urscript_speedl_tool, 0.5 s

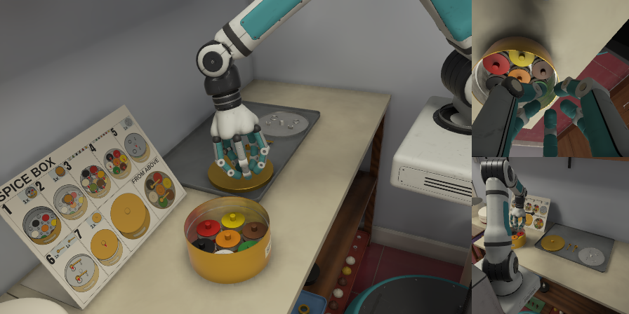R -21 519 770, 17 97 -19, 62 -26 -74, 28, tips 0 -22 146, 21 -7 146, 13 18 146, -13 18 147, -21 -7 147. Base. Camera 708, -5 53 85, 100 9 0

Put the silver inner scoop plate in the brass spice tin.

speedl(in_tool([0.179, -0.142, -0.004, 0.11, -0.04, 0.15]), a=5)
rq_move(210)
set_thumb([0.000, 0.000, 0.000])
set_index([0.000, 0.000, 0.000])
set_middle([0.000, 0.000, 0.000])
set_ring([0.000, 0.000, 0.000])
set_little([0.000, 0.000, 0.000])
set_base([0.000, 0.000, 0.000])
